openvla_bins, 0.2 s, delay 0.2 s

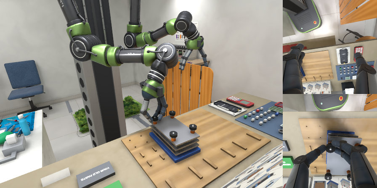R 50 90 639, 6 93 37, 82 -26 51, 16, tips 0 -18 144, 12 13 145, -12 17 147. L 286 -155 896, 7 92 37, 96 -16 22, 126, tips 0 75 145, 12 -74 147, -12 -74 147. Base. Camera 429, -7 -93 -37

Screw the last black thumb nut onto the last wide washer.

129 129 128 123 61 100 66 128 123 128 128 135 129 128 133 128 128 128 128 128 128 128 255 128 128 128 128 128 128 128 128 128 128 128 128
